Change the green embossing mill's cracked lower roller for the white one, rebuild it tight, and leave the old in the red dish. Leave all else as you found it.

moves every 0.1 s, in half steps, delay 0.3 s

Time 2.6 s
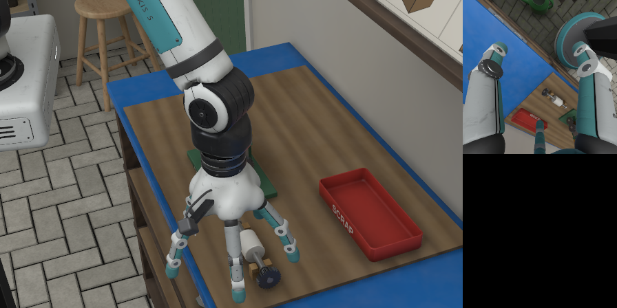C536 R489688446500600500487500599158t500410647i585472647m553573647r447573647l415472647e436544477

R497540499e500542500
R497538499e498540501
R498538501e498540501
R498536501e498540501
R498528501e493536504
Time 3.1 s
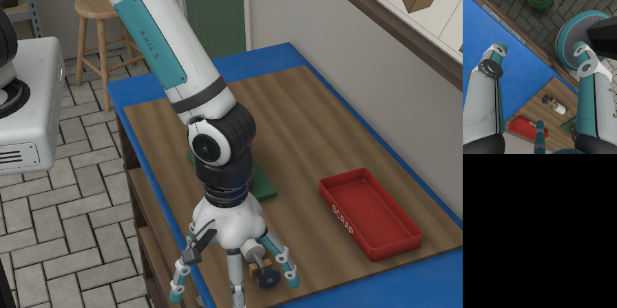C536 R489700446500600500487500599158t500410647i585472647m553573647r447573647l415472647e437556477

Re493520504
hold
hold
hold
hold
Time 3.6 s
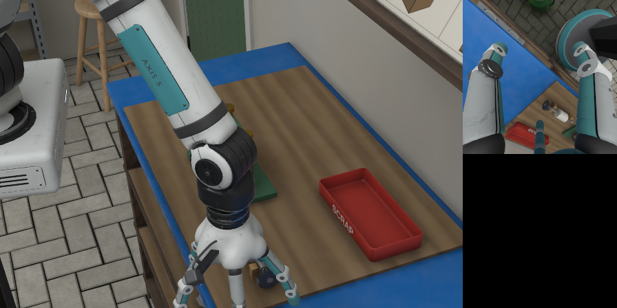C536 R489709446500600500487500599158t500410647i585472647m553573647r447573647l415472647e435565477

R498494505500506500500t500501500i499500500m499499500r501499500l501501500
R497488513500514500500t500505500i495502500m497496500r503496500l505502500
R498486523500524500500t500508500i492503500m495494500r505494500l508502500
R499486534500534500500t500510500i491503500m494492500r506492500l509503500
R501486547500546500500t500510500i491503500m494492500r506492500l509503500
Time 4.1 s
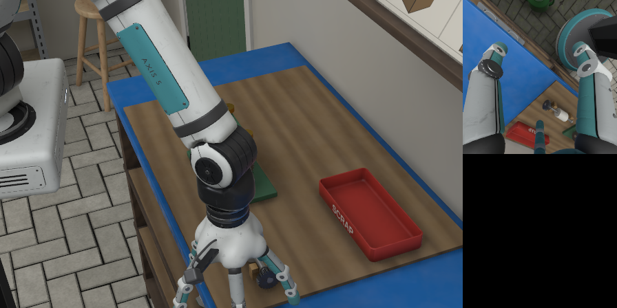C536 R489708446500600500489500599158t500410647i585472647m553572647r447572647l415472647e435565478

R501486555500554500500t500508500i490503500m494491500r506491500l510503500
R500486563500562500500t500506500i490503500m494491500r506491500l510503500
R499488570500570500500t500505500i490503500m494491500r506491500l510503500
R502490571502574499500t500506500i490503500m494491500r506491500l510503500
R502490571502574499500t500507500i490503500m494491500r506491500l510503500
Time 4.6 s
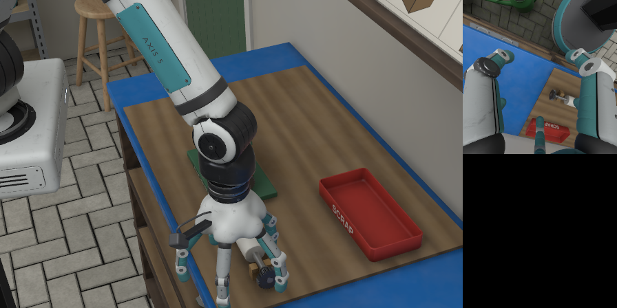C536 R490705457500600500525500597135t500425647i572477647m544561647r456561647l428477647e433562483

R500490572500574500500t500508500i490504500m493491500r507491500l510504500
R501492573500574500500t500508500i489504500m493491500r507491500l511504500
R503492572502574499500t500508500i489504500m493491500r507491500l511504500
R502492571502576499500t500508500i489503500m493491500r507491500l511503500
R499494570502576499500t500508500i489503500m493490500r507490500l511503500
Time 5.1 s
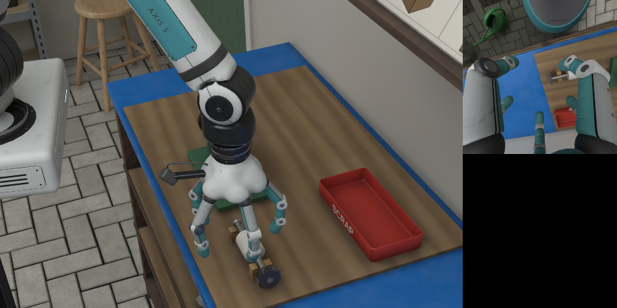C536 R490702476500600499580500560106t500435647i557482647m535547647r465547647l443481647e430559492

R500494572502574499500t500509500i489503500m493491500r507491500l511504500
R502494571502574499500t500510500i494502500m497495500r503495500l506502500
R502494571502574499500t500511500i495502500m498497500r502497500l505502500
R502494571502574499500t500511500
R502494571502574499500t500506498i490503497m494492497r506492497l510503497
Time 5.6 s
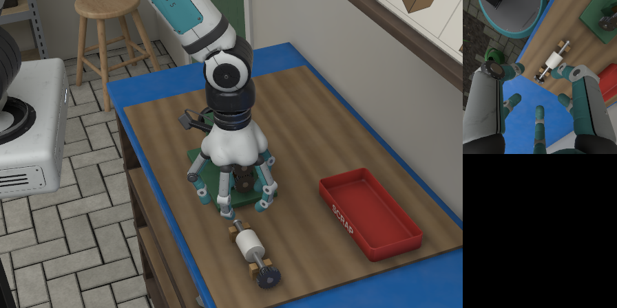C536 R491700496500600500600500494075t500447647i541487647m524534647r476534647l459487647e429557500

R502496571502576499500t500518493i473509488m483477488r517477488l527509488
R502496571503576501500t500502500i501500500m500501500r500501500l499500500
R501498569501574502500i509497503l491497503
R501498569500574500500
R502498571502574499500t500498501
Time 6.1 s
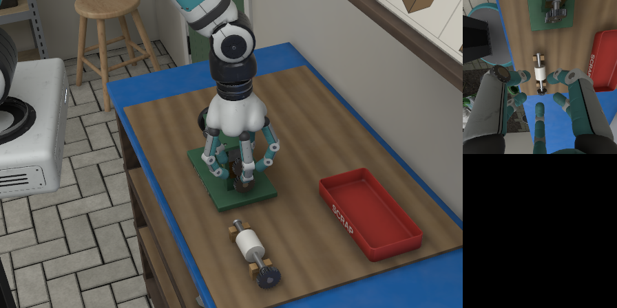C536 R493699516501600499573499431046t500464645i527491644m517523644r483523644l473491644e428557507

R501498569502574499500
R501498569502574499500
R501500569502574499500
R501502564502570499500
R500502558500564500500
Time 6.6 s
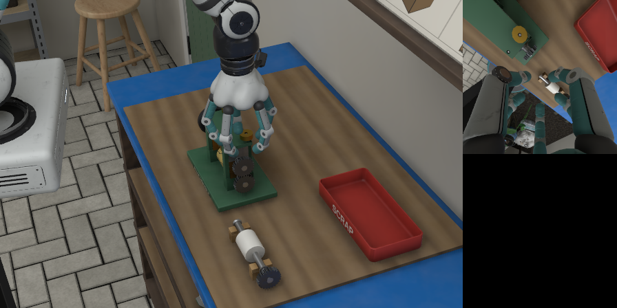C536 R494699535500600499512499401059t500462647i535489647m521530646r479530646l465489647e430559515

R501502551500556500500
R500504545502548499500
R499506534502540499500
R500506527502530499500
R500506518500520500500
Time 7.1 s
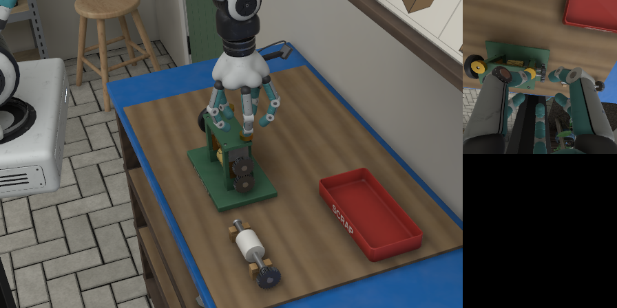C536 R494700553500600499452499412059t500462647i536488647m521530646r478530646l465489647e433562523

R498508510500512500500
R499504503502506499500
hold
hold
hold
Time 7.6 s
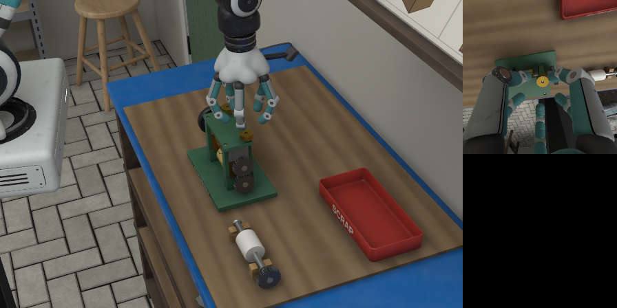C536 R495702560500600499431499428059t500462647i536488647m521530646r478530646l465489647e435564527

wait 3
R496496497
R496496496
hold
hold
R499498498
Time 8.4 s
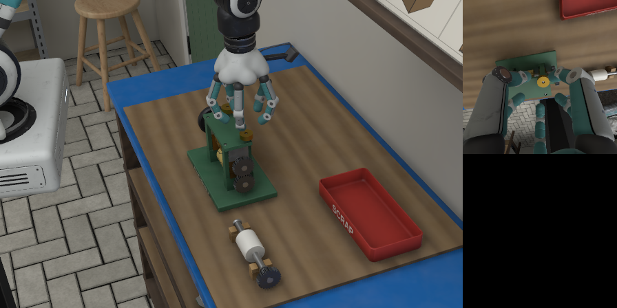C536 R494702560500600500431500428059t500462647i536488647m521530646r478530646l465489647e434564526

R499500498t500502500i498501500m500499500r501499500l502501500
R497506495t500505500i495502500m497496500r503496500l505502500
R498514492t500508500i492503500m495493500r505493500l508503500
R498520492500502500500t500505500i495501500m496494500r502496500l505501500
R498520492t500505500i495501500r503496500l505501500
R499522494t500501499i498500499r501499499l502500499
R499522494t500505498i493502497m497495497r504494497l507502497
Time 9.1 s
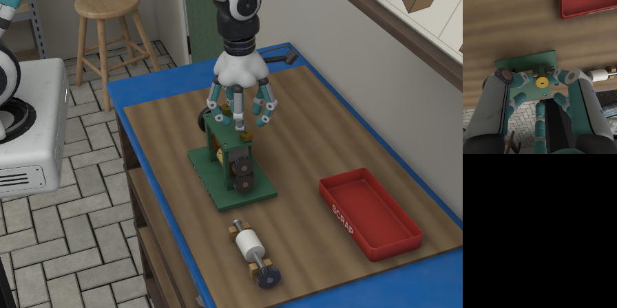C536 R494704559500600500431500428051t500467647i531490647m519527647r481527647l469490647e435565526

R497520495t500501500i499501500m499499500r500499500l501501500
R498516496t500499500m500499500
R499512498t500503499i495502498m496495498r503496498l505502498
R499510498t500510496i486504494m491488494r508489494l514504494
Rt500512495i484505492m490486492r510486492l516505492
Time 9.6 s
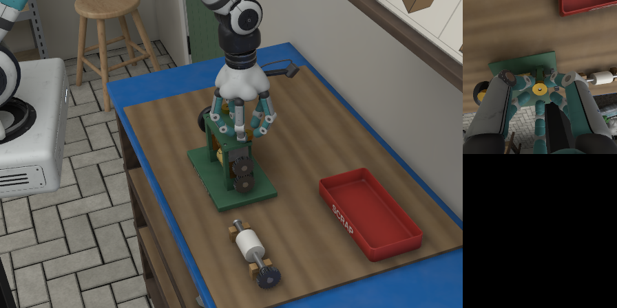C536 R494710558500600500430500429037t500473645i525492645m516521645r484522645l475492645e439567528

Rt500496502i505498503m503504503r497504503l495498503
Rt500496502i503499502m503503502r496506504l497499502
Rt500501500i496501499m498497499r501500500l504501499
Rt500509496i487504494m493490494r507490494l512504494
Rt500511496i486505493m491488493r509488493l514504493
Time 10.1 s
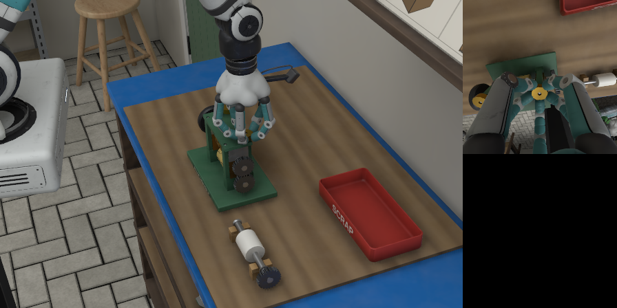C536 R495713558500600500430500429025t500478644i520494644m511516643r489515642l481494643e440569529

Rt500506498i490503495m495492496r504494497l509503496
Rt500503499i493502496m497494497r502498499l507502497
Rr502497499
Ri492503496r503497498
Rt500504498m496493496r503496498l508502496
